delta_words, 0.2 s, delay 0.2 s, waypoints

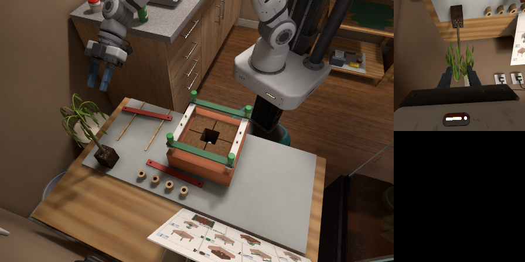R -309 479 509, -32 59 -74, 92 0 -39, 36. Camera 797, -1 82 57, 100 1 0

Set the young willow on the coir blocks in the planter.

R left 3 down 105 near 8 tipnear 1
